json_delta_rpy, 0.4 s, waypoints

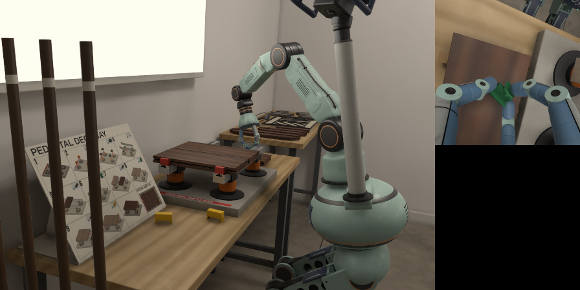R 345 -268 101, -35 21 -91, 28 95 12, 24, tips 0 -25 146, 12 7 142, -19 12 145. Base. Camera -104 1478 499, 33 -92 -22, -94 -35 5

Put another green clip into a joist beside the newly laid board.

{"arm": {"position": {"x": 7.8, "y": -47.0, "z": 8.1}, "rotation": {"roll": -7.7, "pitch": -4.5, "yaw": -21.4}, "grip": 0.07, "thumb": {"thumb_x": 0.0, "thumb_y": 8.4, "thumb_z": -3.0}, "index": {"index_x": -1.0, "index_y": -0.7, "index_z": -1.5}, "middle": {"middle_x": 6.8, "middle_y": -10.1, "middle_z": -4.2}}, "base": {"forward": 0.0, "left": 0.2, "turn_left": 0.0}}
